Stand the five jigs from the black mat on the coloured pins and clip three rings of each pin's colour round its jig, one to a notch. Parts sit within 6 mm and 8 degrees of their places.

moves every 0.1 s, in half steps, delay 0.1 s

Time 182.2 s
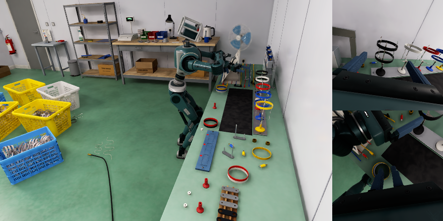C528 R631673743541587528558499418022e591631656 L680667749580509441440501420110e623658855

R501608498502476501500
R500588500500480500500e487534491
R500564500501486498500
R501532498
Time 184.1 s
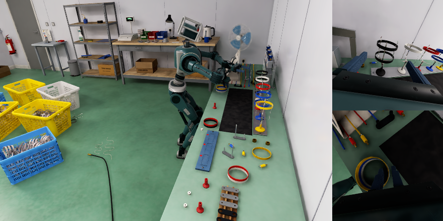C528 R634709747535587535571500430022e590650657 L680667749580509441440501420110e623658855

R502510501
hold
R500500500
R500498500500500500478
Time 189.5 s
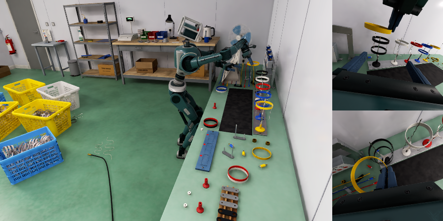C528 R686652733542586473451497413004e614614692 L662666757573509432431500427110e617658869

B498494500
B498492500
B497490500
B497488500
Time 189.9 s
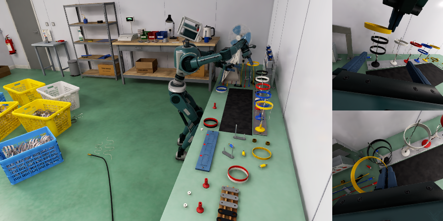C528 R685652732543586473451497413004e613614690 L661666755573509432431500427110e616658867

B496486500
B495483500
B494481500
B494479500
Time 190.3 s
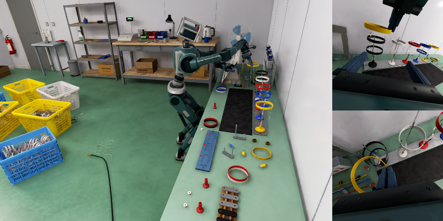C528 R683652726542586473451497413004e611614685 L660666749573509432431500427110e614658861

B494478499
B493476499
B493474500
B492472500
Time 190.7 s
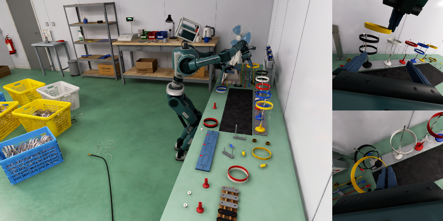C528 R680652717542586473451497413004e607614676 L656666740572509432431500427110e611658852

B492470500
B491469500
B491467500
B490466500
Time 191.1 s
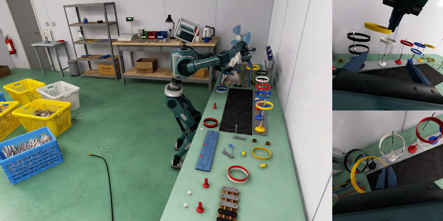C528 R675652705542586473451497413004e603614664 L652666728572509432431500427110e607658840

B490464500
B490464499
B489463499
B489462500
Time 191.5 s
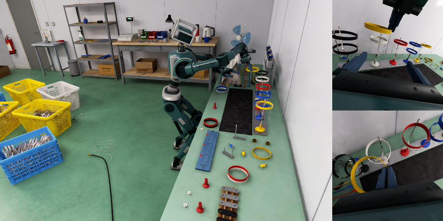C528 R670652690542586473451497413004e598614649 L646666714572509432431500427110e602658826

B489460500
B489459500
B488459500
B488458500
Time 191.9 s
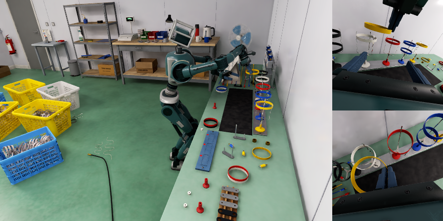C528 R664652674542586473451497413004e592614633 L641666697572509431431500427110e596658810

B488458499
B488457499
B488458500
B488458500
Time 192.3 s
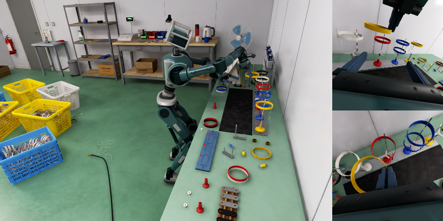C528 R658652657542586473450497413004e585614616 L634666680572509431431500428110e590658792

B488458500
B488457499
B488458500
B488459500
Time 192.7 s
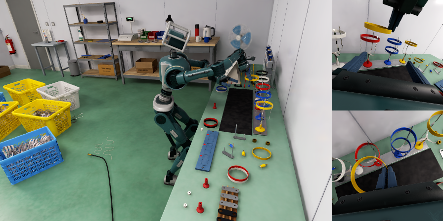C528 R652652642542586473450497413004e579614599 L629666665572509431431500427110e583658775

B489460500
B489461499
B489461499
B489462500
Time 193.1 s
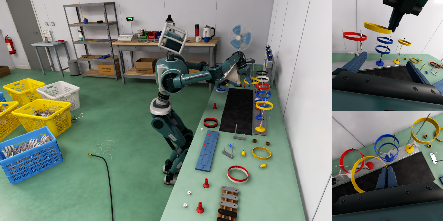C528 R645652623542586473450497413004e573614582 L622666646572509431431500428110e577658759

B490463500
B490464500
B490465500
B490466500
